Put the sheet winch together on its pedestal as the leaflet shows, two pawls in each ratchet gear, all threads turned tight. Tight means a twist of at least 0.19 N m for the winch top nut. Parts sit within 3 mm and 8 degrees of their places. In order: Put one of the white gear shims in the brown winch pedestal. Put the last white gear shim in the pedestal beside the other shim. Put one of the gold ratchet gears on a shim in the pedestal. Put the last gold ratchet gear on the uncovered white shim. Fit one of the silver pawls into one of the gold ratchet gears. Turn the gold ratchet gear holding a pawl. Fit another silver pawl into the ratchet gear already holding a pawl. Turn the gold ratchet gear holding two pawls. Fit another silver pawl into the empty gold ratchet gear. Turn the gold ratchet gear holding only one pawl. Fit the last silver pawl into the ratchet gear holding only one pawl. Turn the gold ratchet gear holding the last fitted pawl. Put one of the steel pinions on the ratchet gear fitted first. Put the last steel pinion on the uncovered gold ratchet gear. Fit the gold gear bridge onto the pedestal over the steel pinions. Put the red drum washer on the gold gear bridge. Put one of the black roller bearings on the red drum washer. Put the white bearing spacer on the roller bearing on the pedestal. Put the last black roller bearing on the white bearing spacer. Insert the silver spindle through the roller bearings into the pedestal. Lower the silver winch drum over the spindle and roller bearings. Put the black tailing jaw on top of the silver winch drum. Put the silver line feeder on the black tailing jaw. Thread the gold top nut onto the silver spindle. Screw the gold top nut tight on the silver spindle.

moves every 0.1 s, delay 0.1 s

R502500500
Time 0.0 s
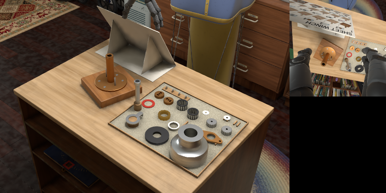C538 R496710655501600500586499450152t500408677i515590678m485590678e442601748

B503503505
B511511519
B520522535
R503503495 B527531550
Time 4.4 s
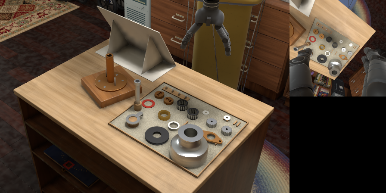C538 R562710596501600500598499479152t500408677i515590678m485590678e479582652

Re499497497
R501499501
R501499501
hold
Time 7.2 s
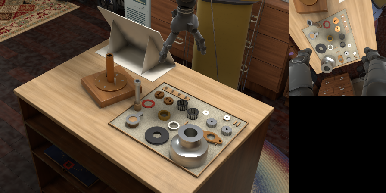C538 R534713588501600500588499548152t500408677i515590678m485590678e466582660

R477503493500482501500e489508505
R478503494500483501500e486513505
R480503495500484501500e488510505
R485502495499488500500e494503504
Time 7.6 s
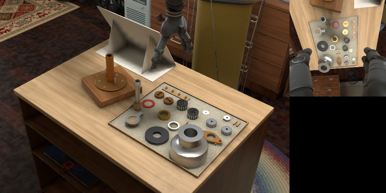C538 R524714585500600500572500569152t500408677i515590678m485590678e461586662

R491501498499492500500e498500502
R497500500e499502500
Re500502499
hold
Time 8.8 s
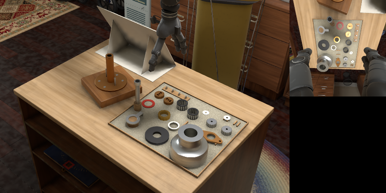C538 R522714584500600500567500574152t500408677i515590678m485590678e460586663

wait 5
R506506501500499500500t500502500i500499500m500499500
R511514502500498500500t500510500i500490500m500490500
R519526503500496501500t500512500i500488500m500488500
R526535503500495501500t500511499i500489499m500489499
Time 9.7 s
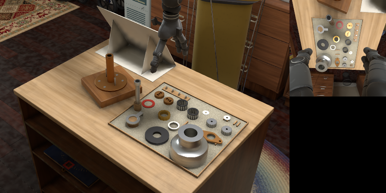C538 R525718584500600500566500576146t500415677i515583679m485583679e462589659

R530541503500494500500t500508499i500490499m500490499e516521477
R532543504500494500500t500506500i500489500m500489500e517522477
R532544505500494500500t500506500i500488500m500488500e518525476
R532544505499494499500t500506500i500488500m500488500e518527477
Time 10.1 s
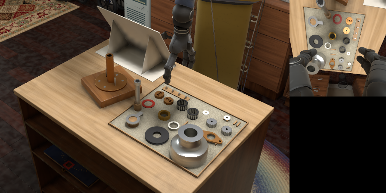C538 R538736585499600500559500581121t500426677i515569678m485569678e470599649

R532544504499494499500t500507500i500488500m500488500
R532544504499494500500t500508500i500488500m500488500
R532544504499493500500t500509500i500488500m500488500
R533544504499493500500t500509500i500488497m500488497e525529479
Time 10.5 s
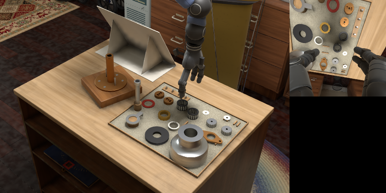C538 R551755586499600500551500586097t500435677i515554678m485554678e480612639

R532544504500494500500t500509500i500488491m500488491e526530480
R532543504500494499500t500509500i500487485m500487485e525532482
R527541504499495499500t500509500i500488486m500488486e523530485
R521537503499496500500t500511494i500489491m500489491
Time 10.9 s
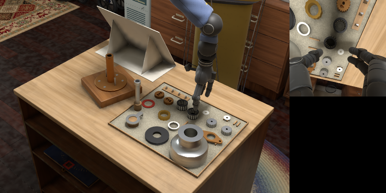C538 R564774588500600501543499590068t500446677i515537666m485537666e491624630

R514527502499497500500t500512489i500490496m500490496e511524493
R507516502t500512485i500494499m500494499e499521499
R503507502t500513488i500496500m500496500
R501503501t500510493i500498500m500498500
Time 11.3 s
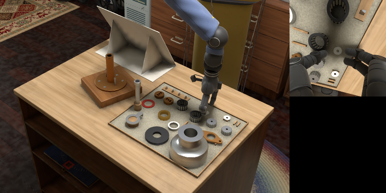C538 R569784588500600500540500592042t500462664i515527660m485527660e494633629

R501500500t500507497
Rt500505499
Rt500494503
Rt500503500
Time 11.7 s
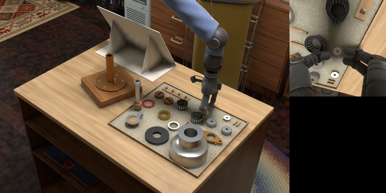C538 R569785588500600500540500592031t500471659i515525660m485525660e494633629

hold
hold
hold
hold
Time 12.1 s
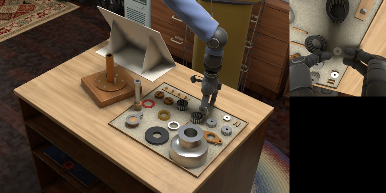C538 R569785588500600500540500592029t500473659i515525660m485525660e494633629

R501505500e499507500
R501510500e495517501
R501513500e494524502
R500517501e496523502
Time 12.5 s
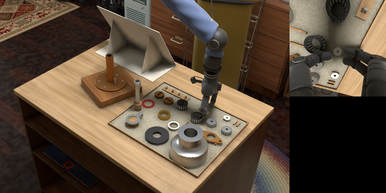C538 R569786588500600499540501592028t500474658i515525660m485525660e492638629

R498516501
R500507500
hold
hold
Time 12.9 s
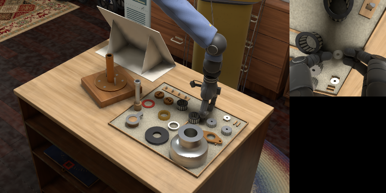C538 R569791588500600500540500592029t500474658i515525660m485525660e492642629

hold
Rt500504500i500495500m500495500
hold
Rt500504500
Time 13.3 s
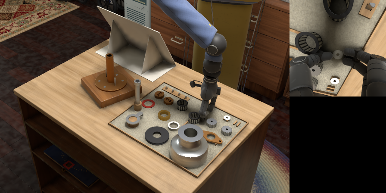C538 R569791588500600500540500592023t500476658i515522660m485522660e492642629

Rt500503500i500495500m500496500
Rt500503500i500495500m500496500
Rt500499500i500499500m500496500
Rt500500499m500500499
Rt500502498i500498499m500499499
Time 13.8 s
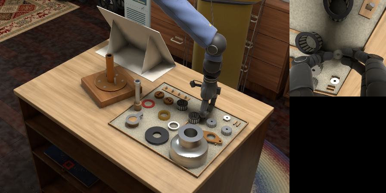C538 R569791588500600500540500592019t500477659i515519660m485519660e492642629

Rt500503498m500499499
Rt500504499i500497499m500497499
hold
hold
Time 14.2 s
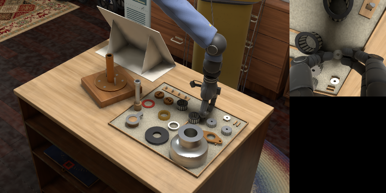C538 R569791588500600500540500592019t500478658i515519660m485519660e492642629

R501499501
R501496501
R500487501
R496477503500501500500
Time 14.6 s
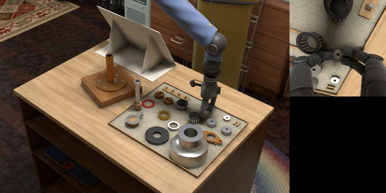C538 R568788588500600500540500592019t500478659i515519660m485519660e491640630

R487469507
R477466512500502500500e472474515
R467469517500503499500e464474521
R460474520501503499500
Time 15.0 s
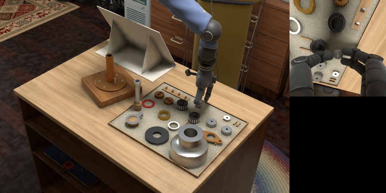C538 R559775592501600499543501591019t500478659i515519660m485519660e479629636

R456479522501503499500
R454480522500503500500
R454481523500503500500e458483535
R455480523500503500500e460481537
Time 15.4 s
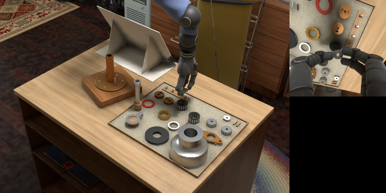C538 R539765602502600498546501589019t500478659i515519660m485519660e460622651

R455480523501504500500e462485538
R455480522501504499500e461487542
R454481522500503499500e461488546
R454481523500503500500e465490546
